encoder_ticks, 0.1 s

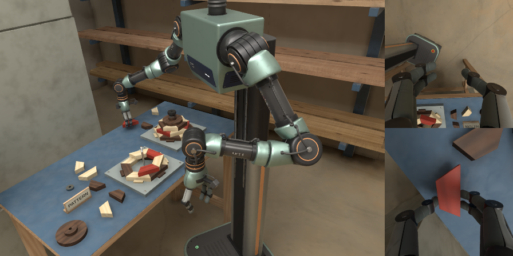R joints -1 49 57 54 -68 -120, 343 -629 39, 0 -1 -100, -7 100 -1, 36, tips 0 -26 145, 12 27 146, -12 27 146. L joints -23 36 133 33 -103 -132, 292 312 181, 0 0 -100, 91 41 0, 48, tips 0 33 146, 12 -32 147, -12 -32 147. Torso joints 931. Base. Camera 556 985 883, -31 -81 -50, -92 39 -6
2035,2603,2699,2659,1274,686,36,0,-26,145,12,27,146,-12,27,146,1791,2452,3559,2426,873,549,48,0,33,146,12,-32,147,-12,-32,147,931,0,0,2048

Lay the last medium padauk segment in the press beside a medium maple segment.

1990,2602,2840,2635,1229,919,21,0,-17,143,12,20,145,-12,20,145,1792,2452,3558,2427,873,548,48,0,33,146,12,-32,147,-12,-32,147,931,0,0,2048
